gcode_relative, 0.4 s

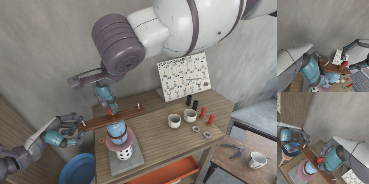R 717 61 364, 1 -2 -100, 100 5 1, 28, tips 22 33 153, 34 82 154, 9 81 155. L 749 165 290, -25 -89 -37, -96 27 0, 20, tips 24 -30 133, 25 -85 135, 9 -56 78. Camera 374 142 652, 69 -41 -59, -57 -82 -10

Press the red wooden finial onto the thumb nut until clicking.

T1 G91 G1 X0.1 Y0.0 Z1.5 A0.0 B0.0 C0.0 S24.7
T1 M100 (thumb) -0.1 4.5 0.0
T1 M100 (index) 0.0 -3.3 0.0
T1 M100 (middle) 0.0 -2.0 0.0
T2 G91 G1 X0.0 Y0.0 Z0.0 A0.0 B0.0 C0.0 S4.1
